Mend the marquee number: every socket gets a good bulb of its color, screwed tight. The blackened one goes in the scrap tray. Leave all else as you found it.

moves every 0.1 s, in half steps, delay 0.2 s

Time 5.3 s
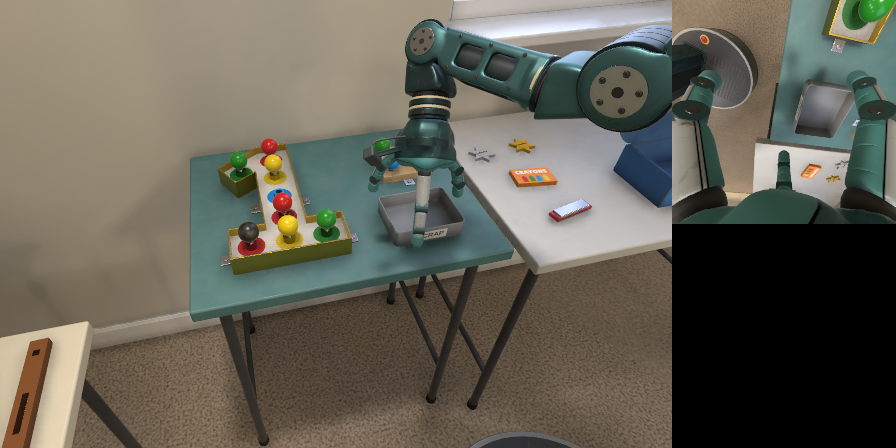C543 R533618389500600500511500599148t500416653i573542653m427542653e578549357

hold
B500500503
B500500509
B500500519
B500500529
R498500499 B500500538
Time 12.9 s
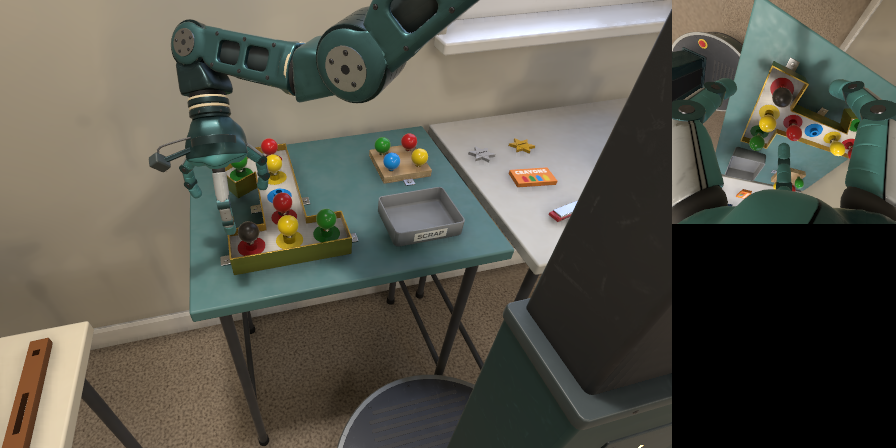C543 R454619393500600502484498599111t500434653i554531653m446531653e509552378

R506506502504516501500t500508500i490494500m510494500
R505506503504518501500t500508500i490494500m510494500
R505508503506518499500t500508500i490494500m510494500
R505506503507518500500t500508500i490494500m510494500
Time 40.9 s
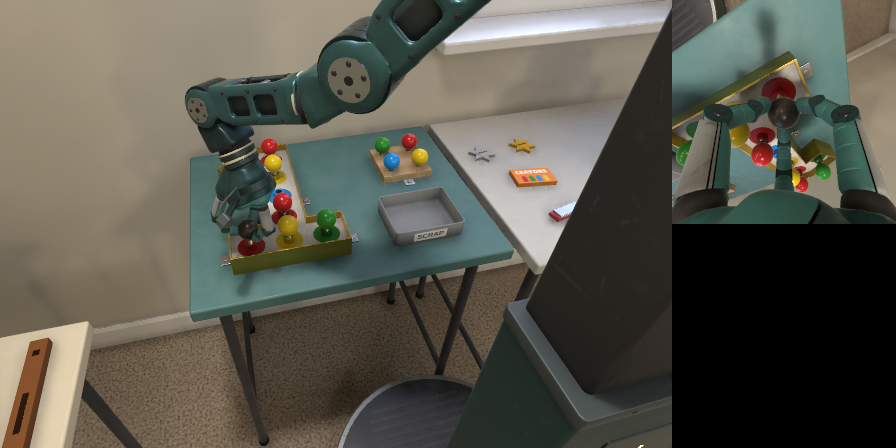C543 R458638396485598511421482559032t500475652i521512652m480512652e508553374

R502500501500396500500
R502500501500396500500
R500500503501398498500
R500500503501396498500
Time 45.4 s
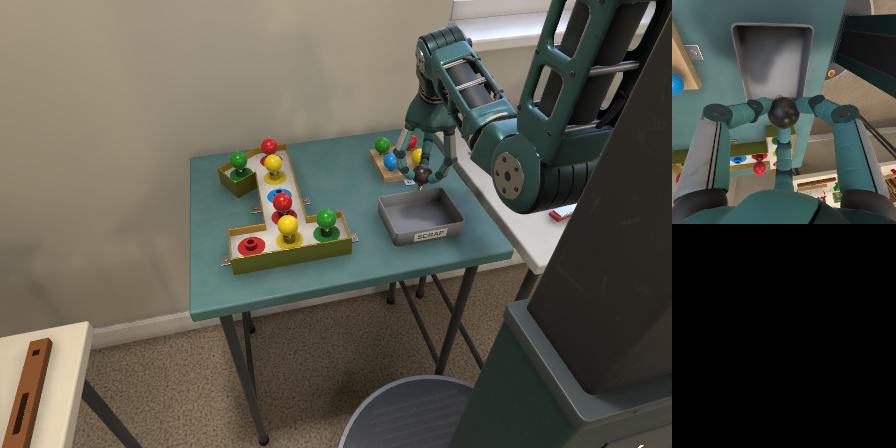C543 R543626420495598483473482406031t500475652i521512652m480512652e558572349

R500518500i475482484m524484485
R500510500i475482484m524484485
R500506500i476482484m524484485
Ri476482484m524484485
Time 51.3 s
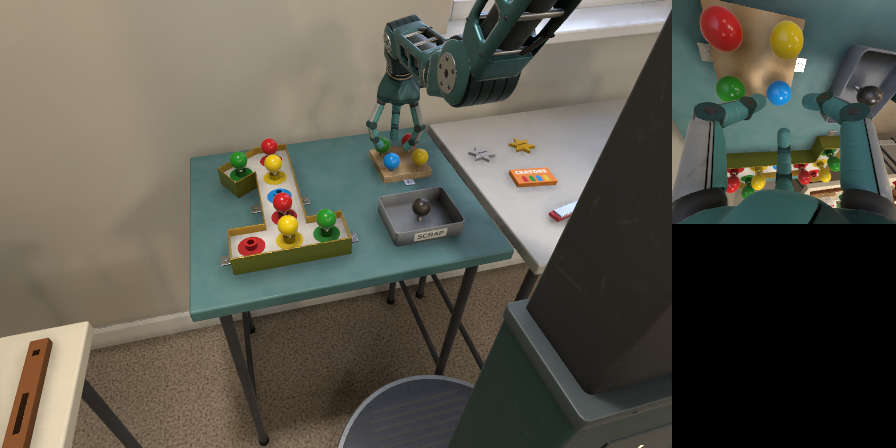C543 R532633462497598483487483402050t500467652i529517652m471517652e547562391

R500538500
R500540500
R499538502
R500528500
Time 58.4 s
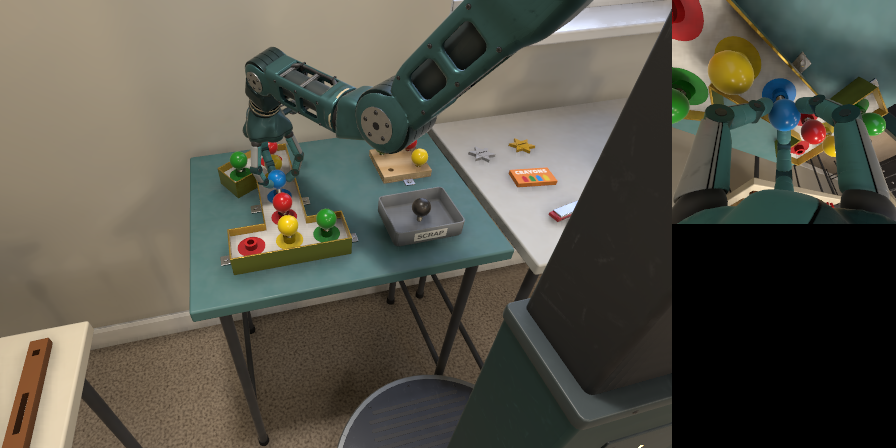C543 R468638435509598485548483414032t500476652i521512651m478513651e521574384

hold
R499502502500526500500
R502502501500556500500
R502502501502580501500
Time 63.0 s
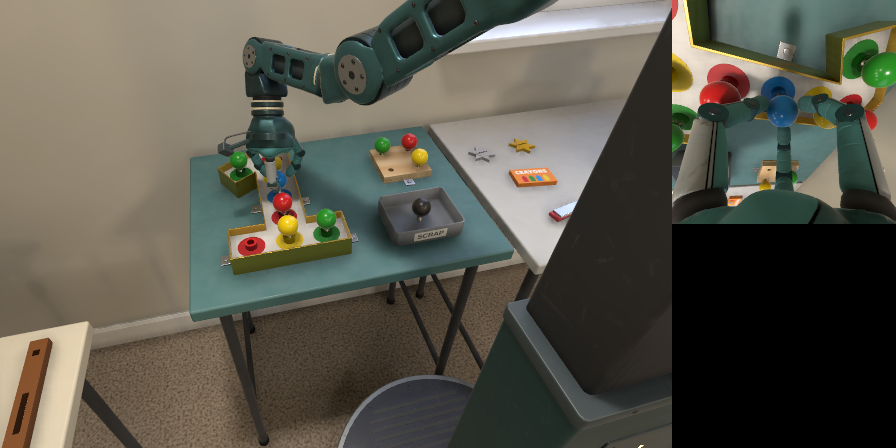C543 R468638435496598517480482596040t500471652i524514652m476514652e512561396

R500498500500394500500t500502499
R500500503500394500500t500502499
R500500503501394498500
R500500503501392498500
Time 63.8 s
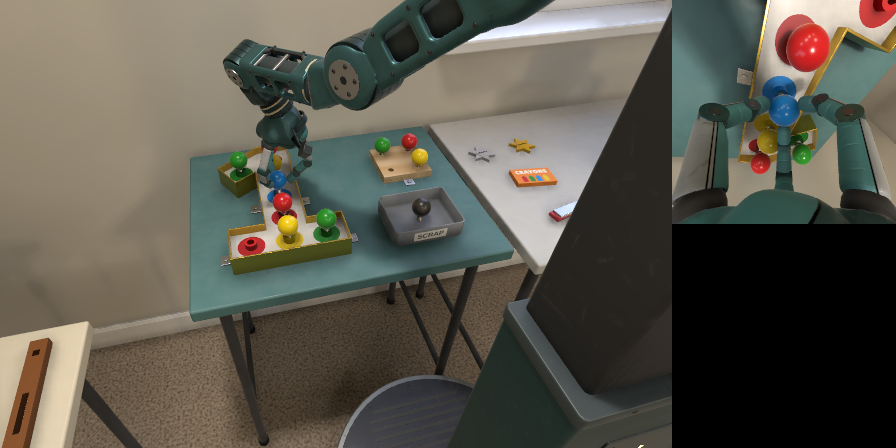C543 R468638435483598496405482476039t500473651i524514652m476514652e511563391

R498502499501394498500
R498502499500394500500t500499501
R497500500500394500500
R499502502500392500500t500499501
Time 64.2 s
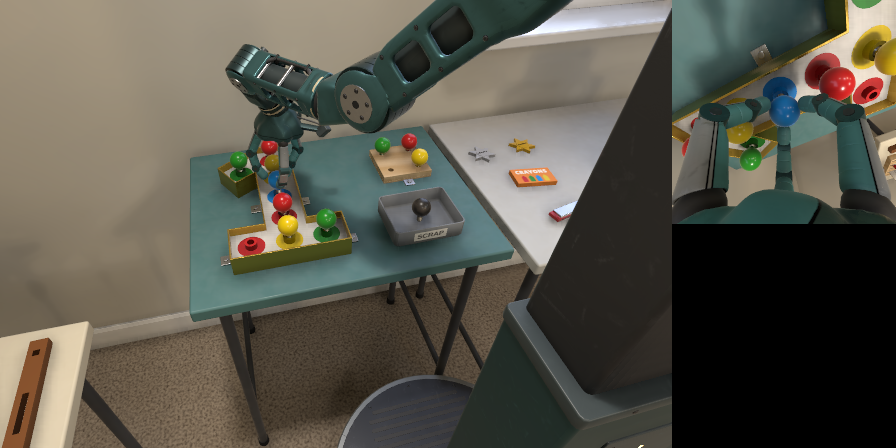C543 R468638435490598486443483420039t500473651i524514652m476514652e513568388

R498504499500392500500t500499500i501501500m499501500
R498502499500396500500t500498500
R500502500500412500500i502501500
R502502501502432501500
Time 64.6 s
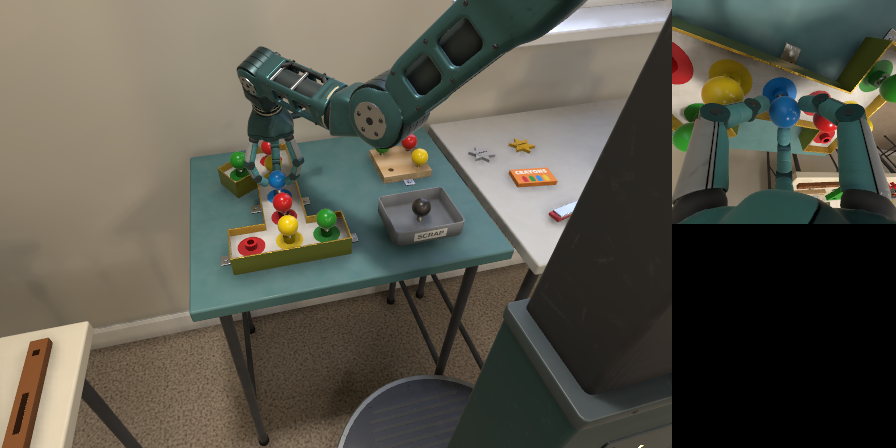C543 R468638435505598483528482406041t500471652i525514652m475514652e519573384

R502502501502462501500
R500500500500486500500
hold
hold
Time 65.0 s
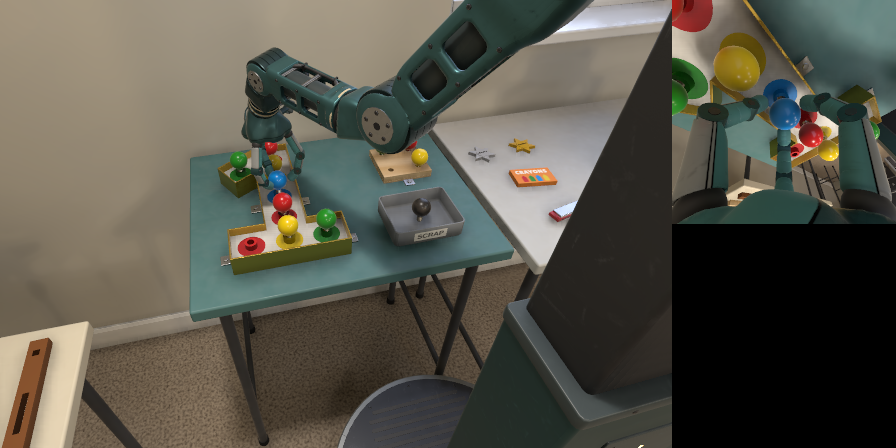C543 R468638435510599487557483419043t500470652i526515652m475515652e521574384

R501502498499502502500t500502500i499499500m501499500
R503502500499504502500t500504500i497498500m503498500
R503500500500504500500t500504500
R500500500500504500500t500504500i497498500m503498500
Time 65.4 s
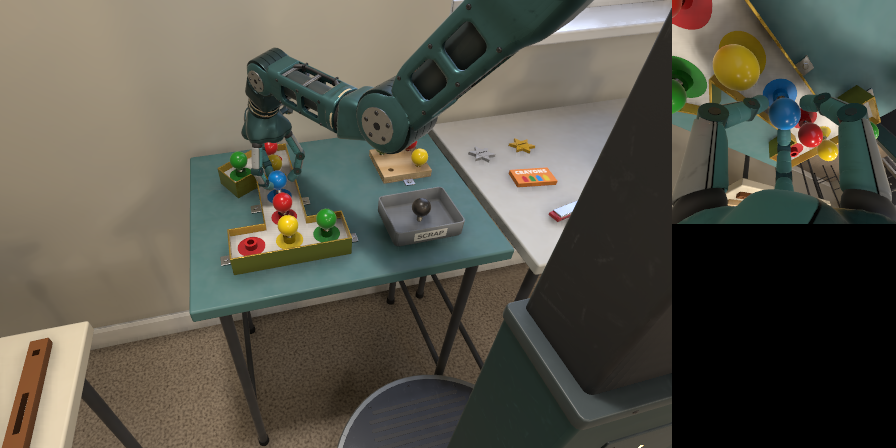C543 R468639435509599486556483419040t500472652i525514652m476514652e521574384

R500500500500508500500t500504500i497498500m499501500
R502500501500516500500t500499500i499500500
R502500501500536500500t500507497i491495496m510494496
R501500498498558499500t500514494i484491492m519489491
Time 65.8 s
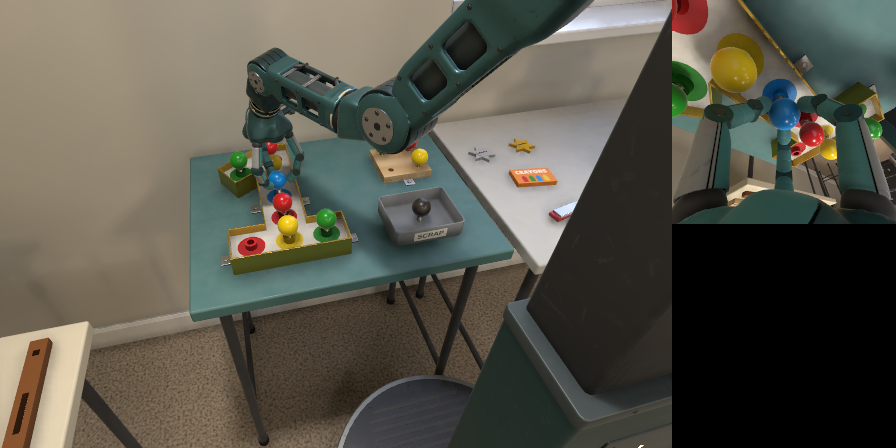C543 R468638435508599485550483415037t500474653i523513652m475514652e521574384

R501500498498582499500m517490493
R503500500501598498500t500515494i484491492m518490492
R503500500501606498500t500516493i483490491m518489491
R501500498500608500500t500518492i480488490m521488489
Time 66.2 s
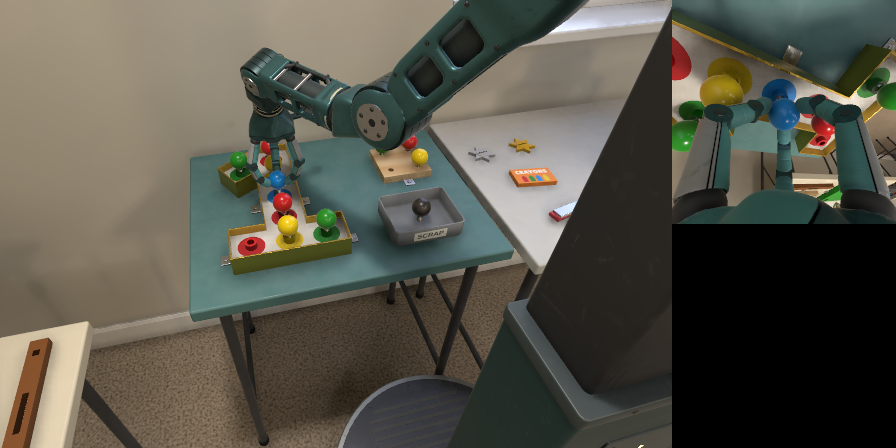C543 R468639435499598482496482402033t500475652i521512651m478513652e518572385

R501500498500610500500t500520491i478487488m524486487
R500500500501610498500t500521490i477486487m525485486
R500500500501608498500
R498500499500608500500i477486487m524485486
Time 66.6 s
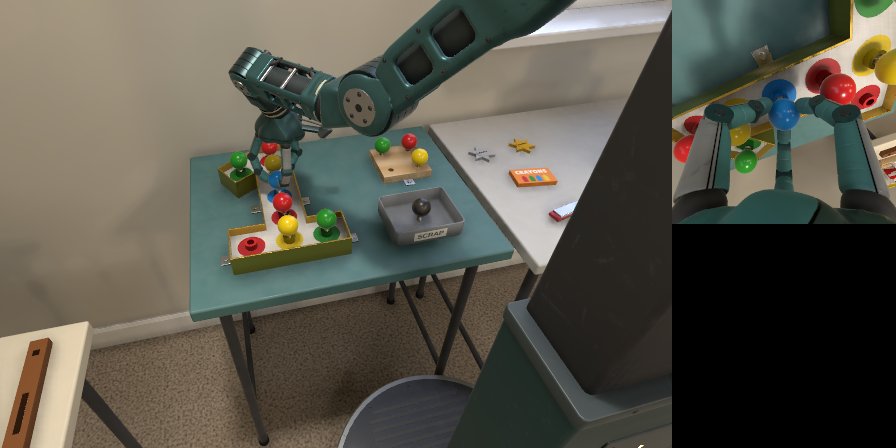C543 R469639434487598488425482436032t500476652i520512651m478513651e513567388

R498500499500608500500
R498500499500608500500
R497500500500608500500
R497500500499608502500
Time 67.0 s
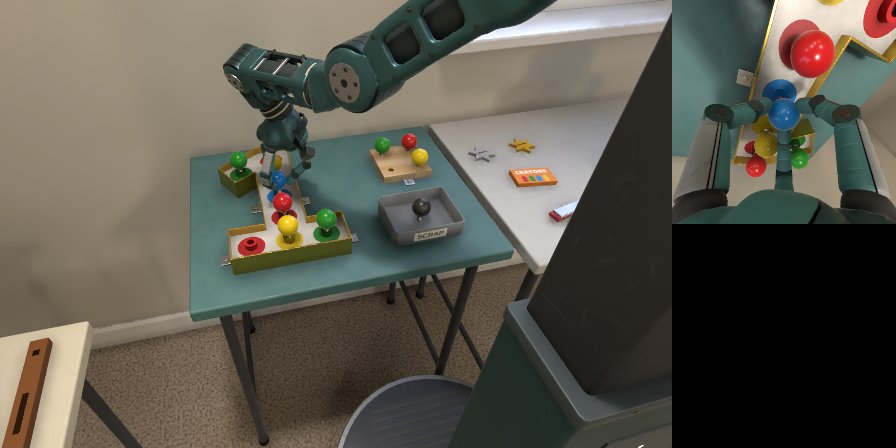C543 R469639434483598502402483510032t500476652i520512651m478513651e509561393

R499500502499610502500
R499500502499610502500
R498500503499610502500
R498500503499610502500i478486487m524485486
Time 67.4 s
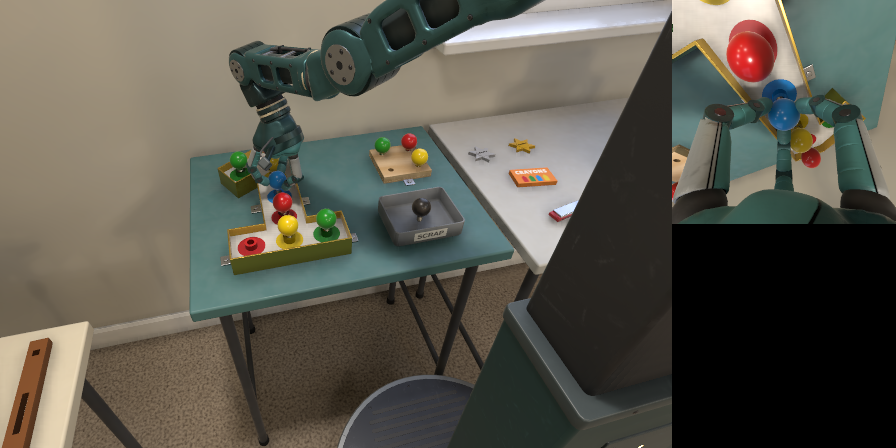C543 R468639434490598514440482578032t500476652i520512651m478513651e509558396

R498500503499610502500i478486487m524485486
R499500504499610502500i478486487m524485486
R499500504500610503500i478486487m524485486
R499500504502610501500i478486488m523485487
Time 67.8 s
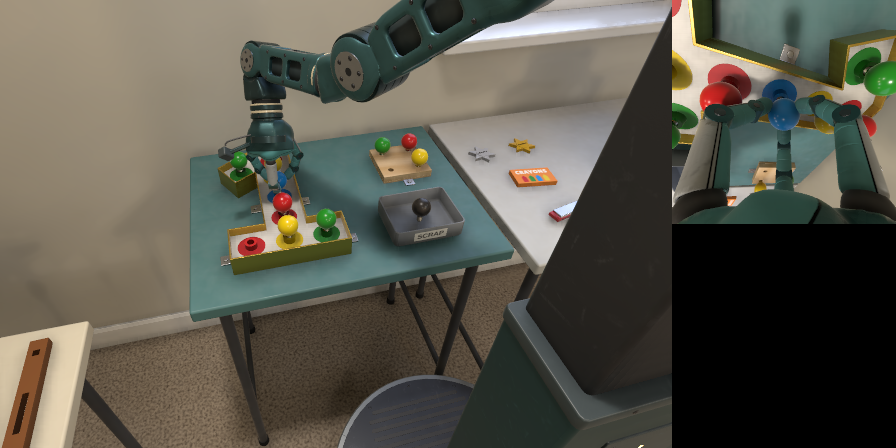C543 R468639434502598517505483598032t500476652i520512651m478512651e512561396

R499500504500610503500i478485487m524485486
R501500506500610503500i478485487m523485486
R502500504500610503500i478485487m524485486
R502500504502610501500i479485488m523485487
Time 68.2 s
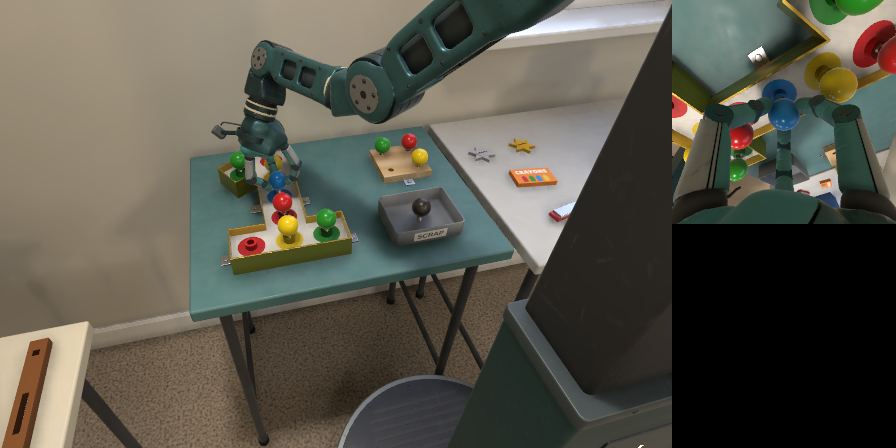C543 R468639434515598509581482556032t500476652i520512651m478512651e519569392

R502500504502610501500i479485488m523485487
R503500502502608501500i479485487m523484486
R503500502503592502500i479485487m523484486
R502500501503570502500i479485487m523484486
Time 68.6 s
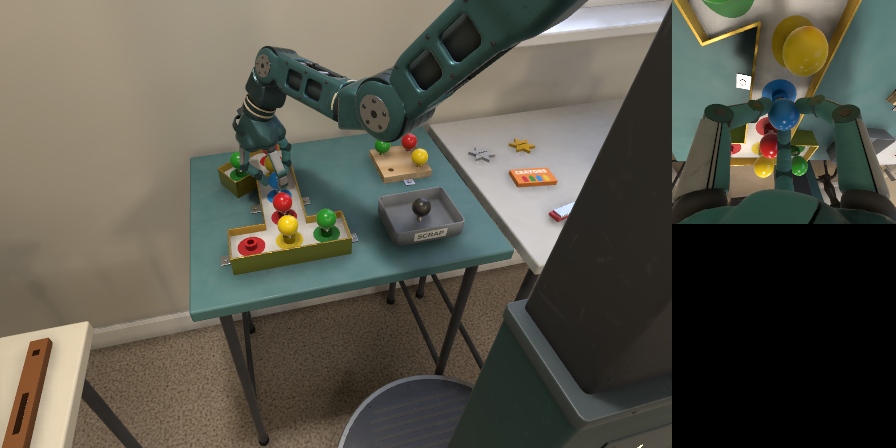C543 R468639435518598497598482489032t500476652i520512651m478513651e521572388

R502500501502540501500i479485488m523484487
Ri479485488m523484487
Ri479485487m523484486
Ri479485488m523484486
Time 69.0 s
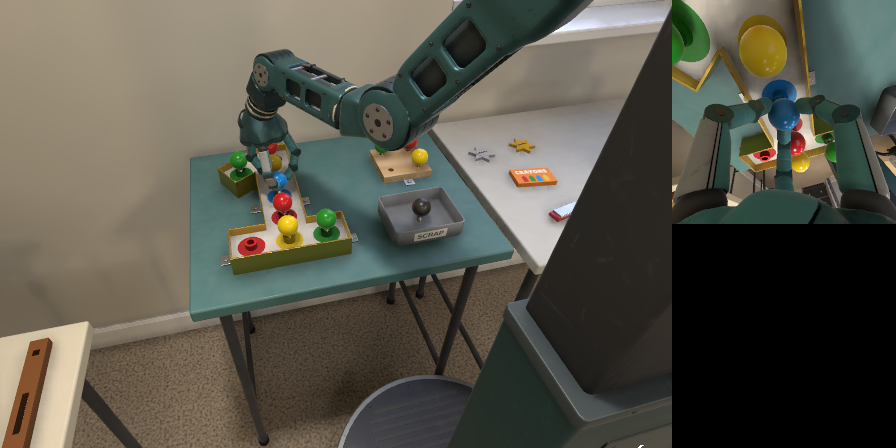C543 R468639435515598490584482449032t500476652i520512651m478513651e522574386

R500500500502500501500t500516493i484488492m518487491
Rt500506498i494496498m506496498
R500498500t500499500i501500500m499500500
R501498498500498500500t500499500
R500498500500492500500t500499500i501501500m499501500
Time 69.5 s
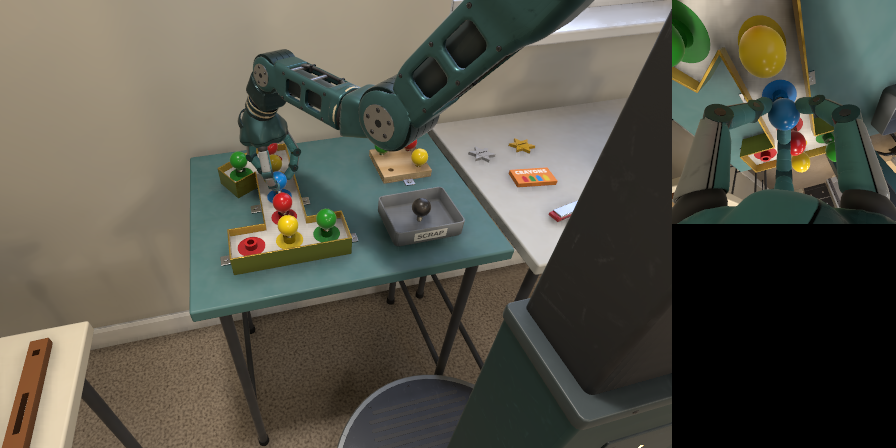C543 R468639435515598491584483449034t500474652i521512652m477513652e522574385

R500498500500470500500t500499500i502501500m498501500
R501496498500446500500t500499500
R501496498500424500500t500499499
R500496497500408500500
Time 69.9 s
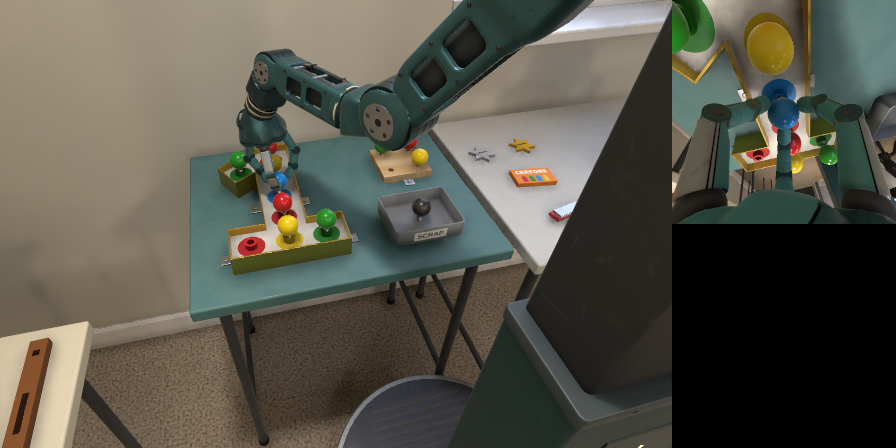C543 R468639434517598494593482469039t500472653i523513652m475514652e522573386

R500498497499400502500t500500499
R501498498499398502500m501500500
R500498500500398500500
R502500501500398500500
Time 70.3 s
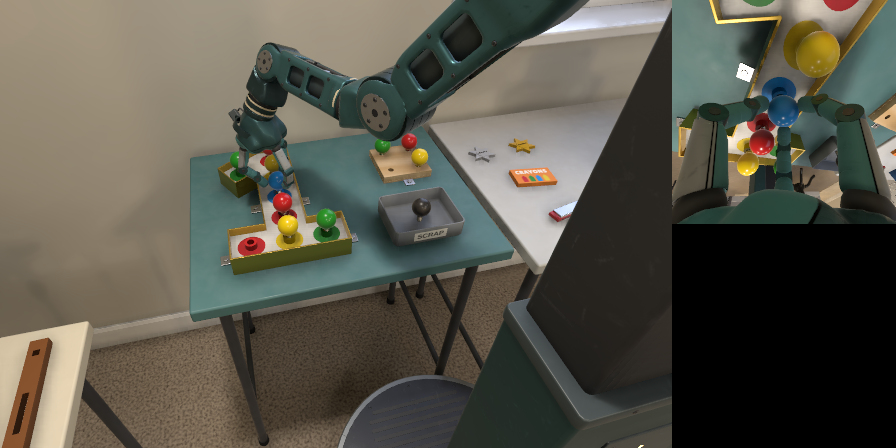C543 R468638434516598507591483538040t500471652i524514652m475514652e520571390

R502500501500398500500
R502500501500398500500
R501500498500398500500
R503498500500398500500
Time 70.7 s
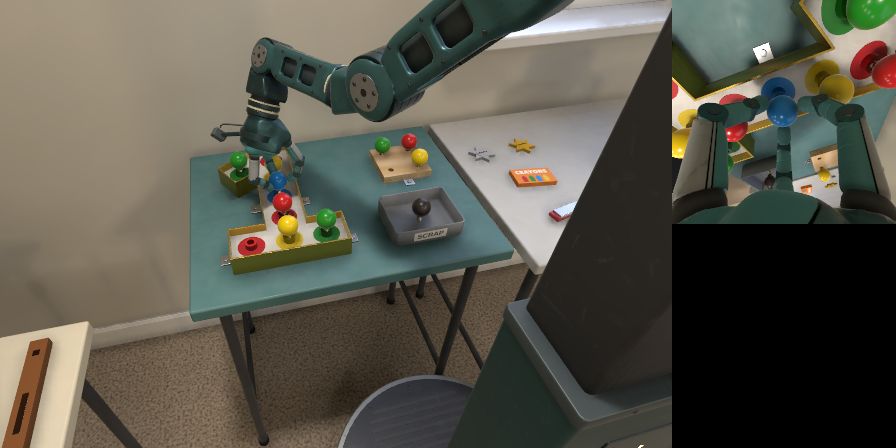C543 R468638434507598517538482591040t500471652i524514652m476514652e516565394

R502498501498398499500
R502500501498398499500
R500500500500398500500
R502500501500398500500
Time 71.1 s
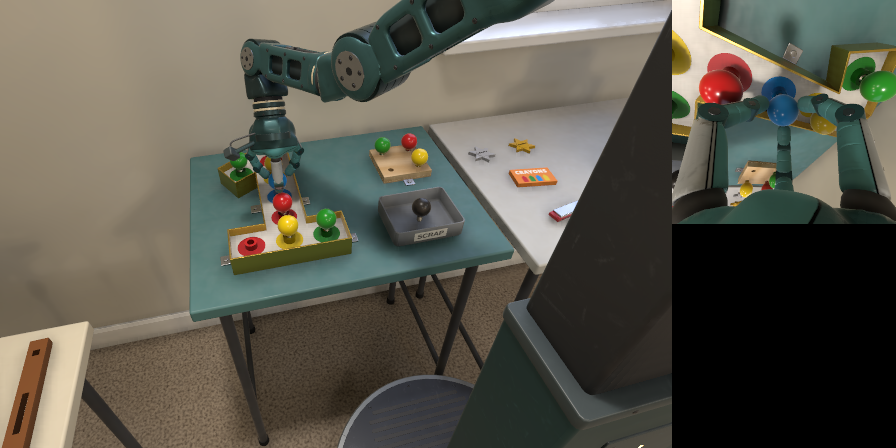C543 R468638434494598516464483592040t500471652i524514652m476514652e511559397

R502498501500398500500t500499500i501501500m499501500
R500500500500398500500
R500502500500398500500t500499501i502501501
R499500502500398500500
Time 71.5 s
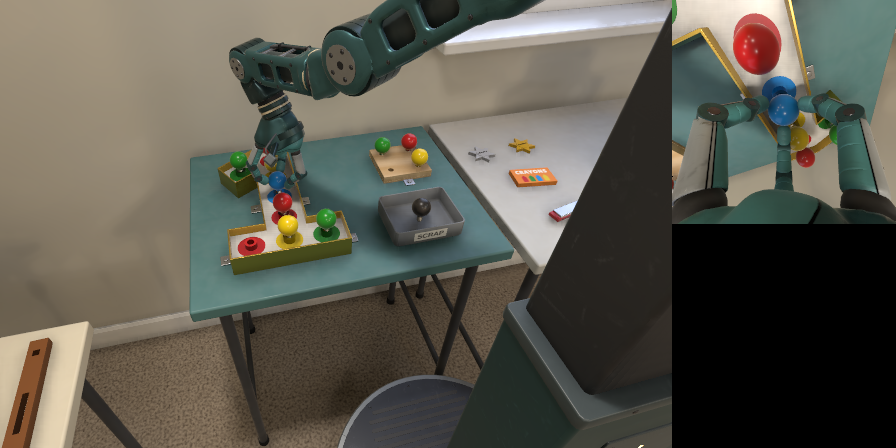C543 R469638435485598509415482550041t500471652i524514652m475514652e509558396

R499500502500398500500
R499500502501398498500
R499500502501398498500
R500500500500398500500
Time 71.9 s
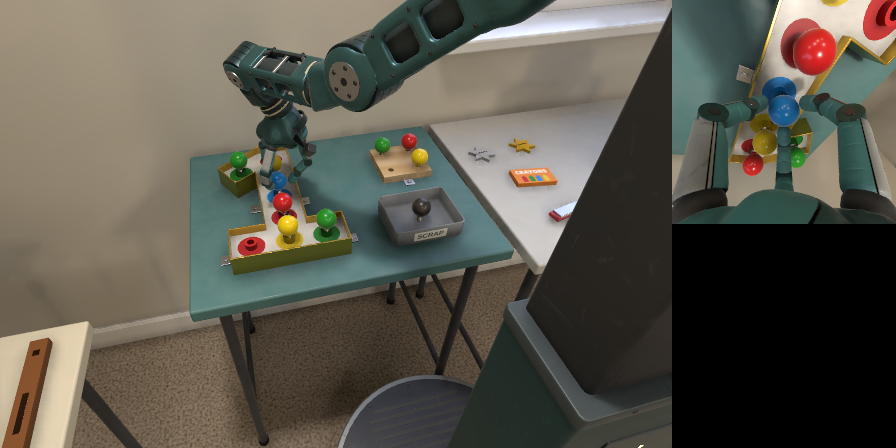C543 R468638435484598494407483467043t500470653i526515653m474515652e510563391

R500502500500398500500
R500502500500398500500
R497502500500398500500
R497502500499398502500
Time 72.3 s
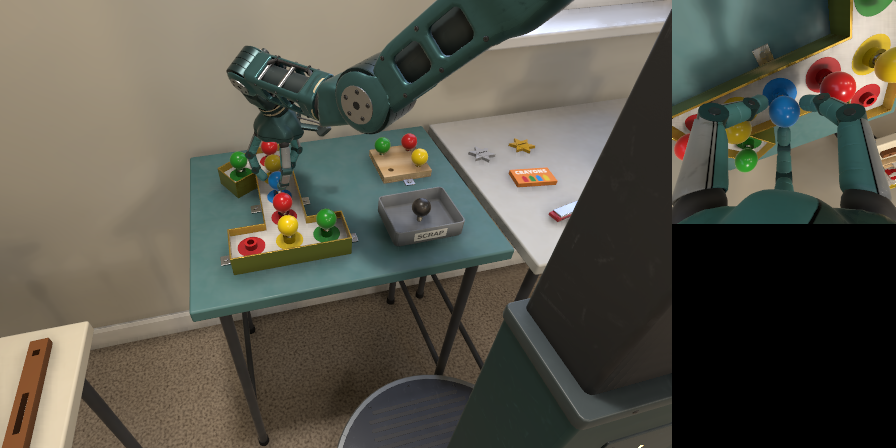C543 R468638435493598484456482412043t500470653i526515653m474515652e515569387

R498502499499398502500
R500502500502402501500
R500502500502416501500
R500504500500434500500
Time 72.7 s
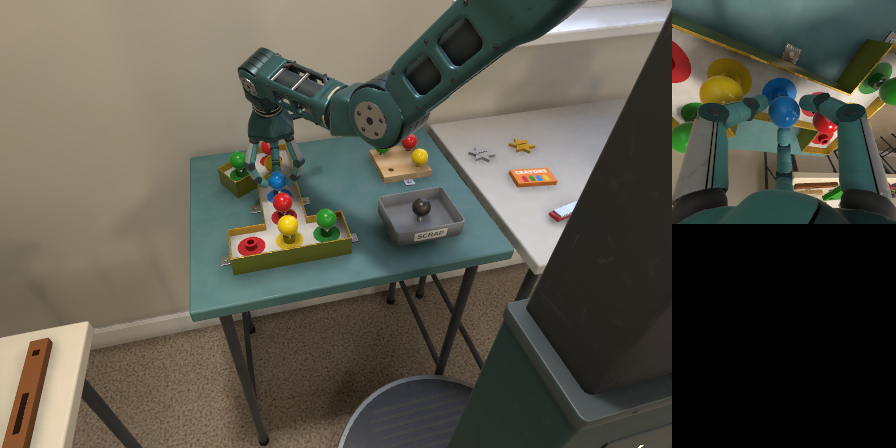C543 R468639435505598483529482406043t500470653i526515653m474515652e519573384

R500502500500462500500
hold
hold
hold
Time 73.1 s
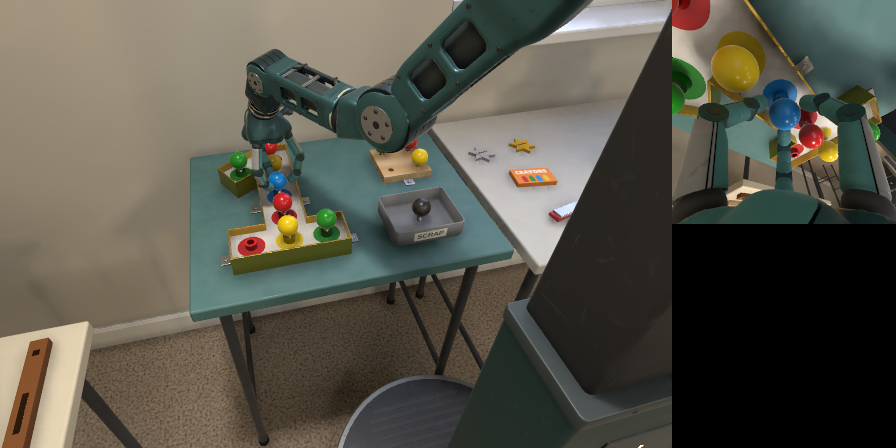C543 R468639435510598486557483420043t500470653i526515653m474515652e521574384

Rt500505500i495497500m503498501
R503500500500502500500
R503500500500504500500t500505500m504498500
R500500500500506500500i499500500m501500500
R500500500500508500500t500508496i490494495m511494495
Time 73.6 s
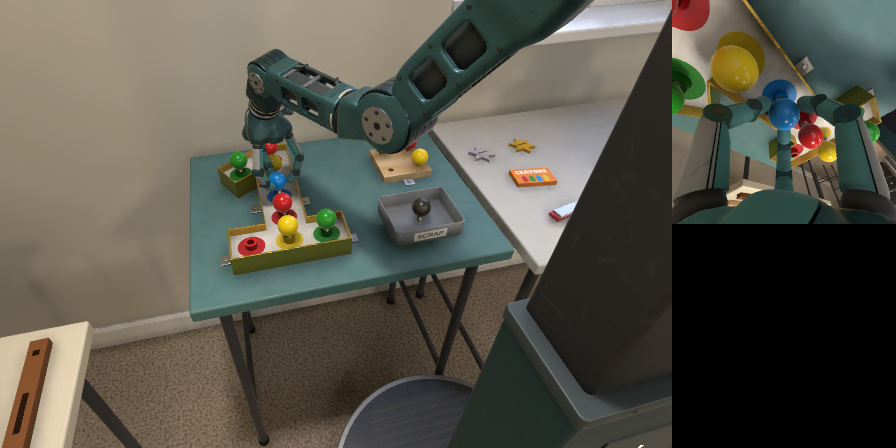C543 R468639435510599486555483419036t500474653i523513653m476514653e521574384

R500500500500516500500t500516492i480488489m521488489
R502500501500536500500t500522489i472484483m528484483
R502498501500558500500i474485485m527485485
R503498500500580500500
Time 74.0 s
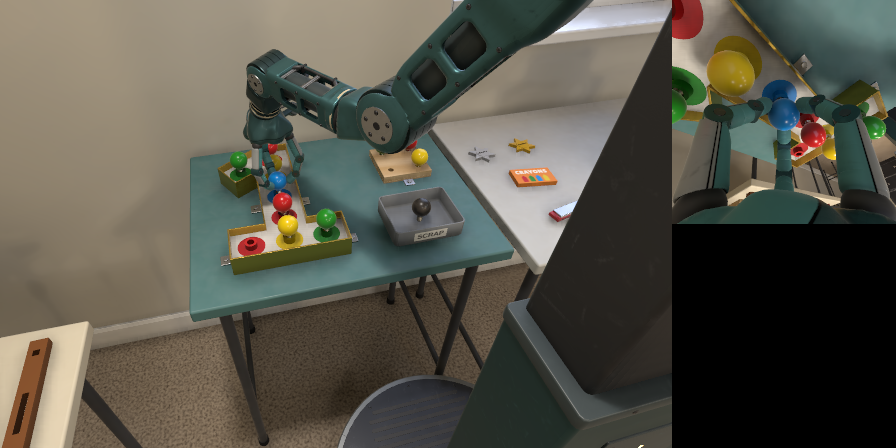C543 R468639435507598484542482411032t500476652i521512652m478513652e520574384

R503500500500598500500
R503500500500608500500
R503498500501610498500
R501500498501610498500
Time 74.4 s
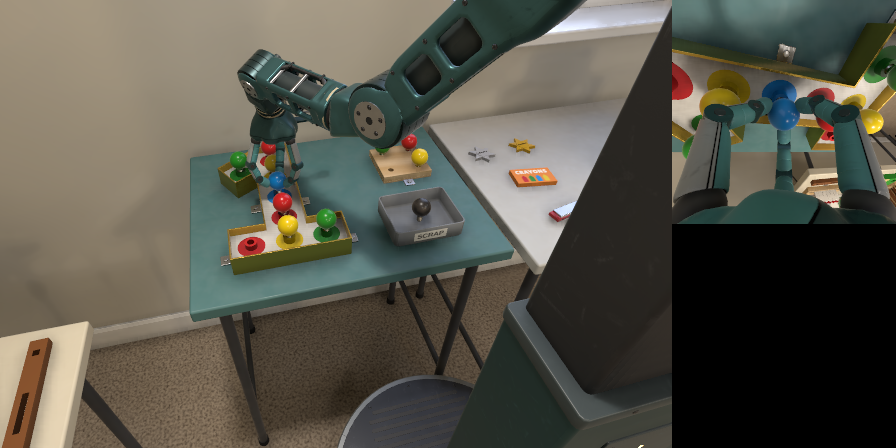C543 R468639435495598482476482405032t500476652i521512652m478513652e517571385

R500500500500608500500
R500498500500608500500
R500500500500608500500
R500500500500608500500
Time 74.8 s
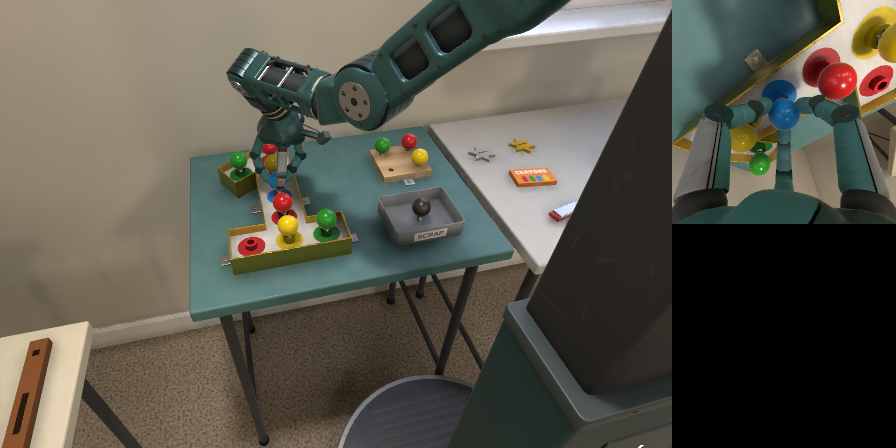C543 R469639434484598491414482452032t500476652i521512652m478513652e512565389

R500500500500608500500
R499500502498608499500
R499500502498610499500
R499500502500610500500
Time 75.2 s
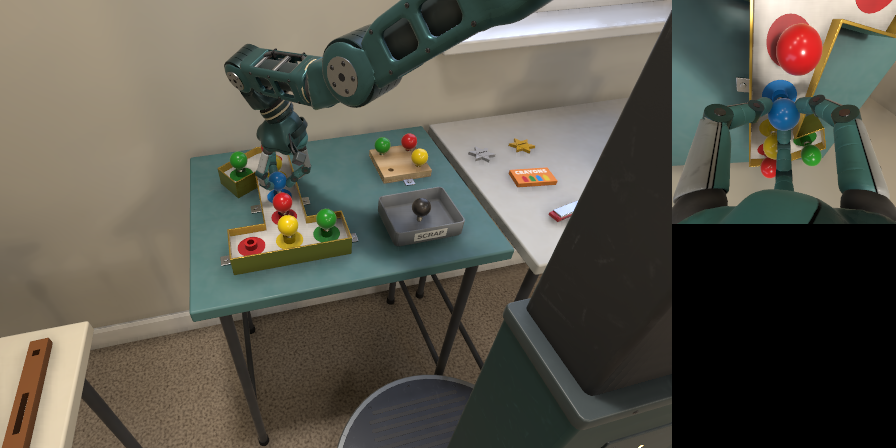C543 R468639434483598505406483529032t500476652i521512652m478513652e508559395

R499500502499610502500
R499500502499610502500
R499500502500610500500
R499500502499610502500
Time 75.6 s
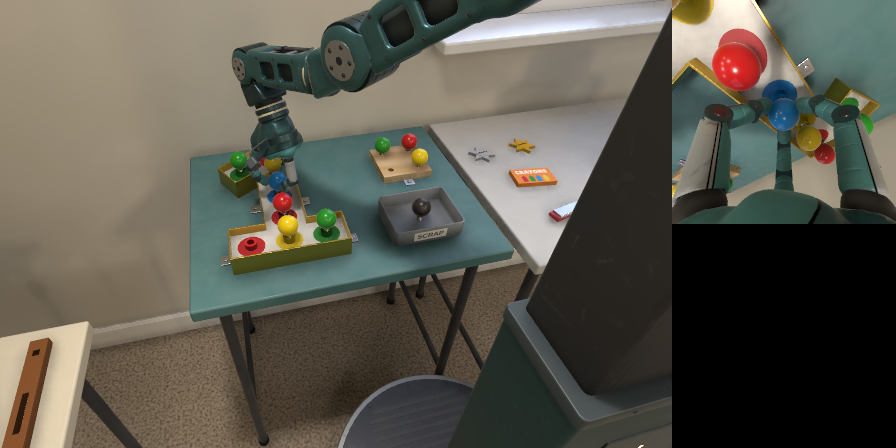C543 R468640434493598516457483588032t500476652i521512652m478512652e510558397

R500500503500610503500
R500500503500610503500
R499500504500610503500
R499500504499610502500
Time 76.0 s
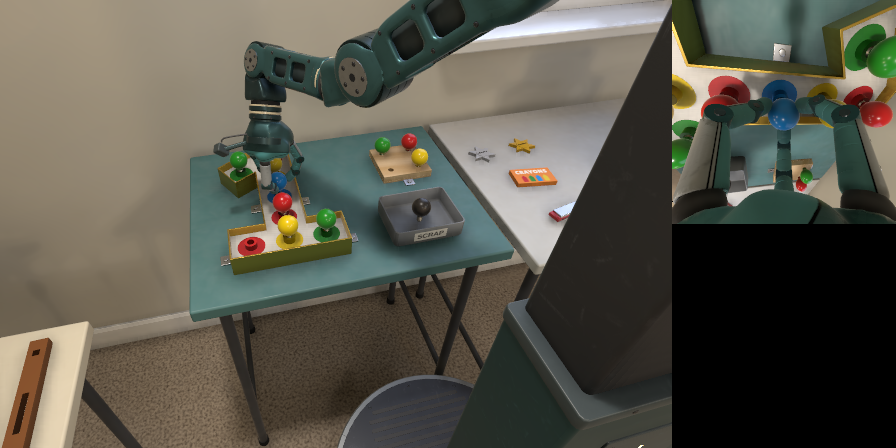C543 R468640434507598517534482592032t500476652i521512652m478512652e515564395

R502500504500610503500
R502500504502610501500
R502500504502610501500
R502500504500610503500
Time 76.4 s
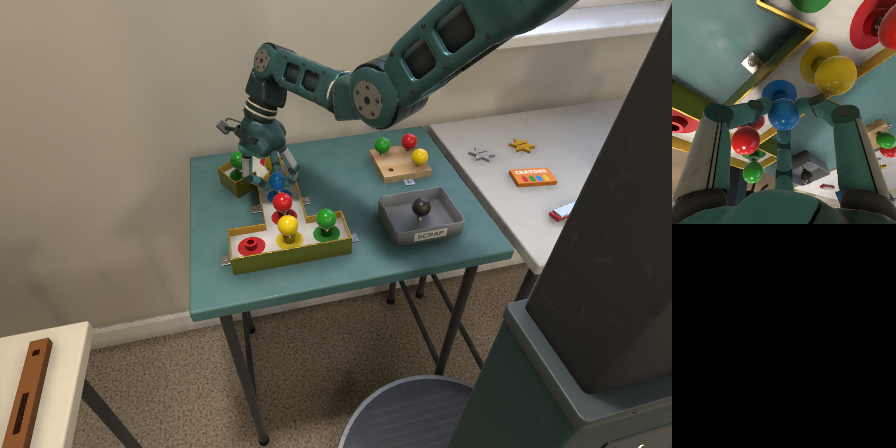C543 R468640434516598508586482547032t500476652i521512652m479512652e519569392

R503500502500606503500
R503500502502592501500
R502500501502570501500
R502500501503540502500
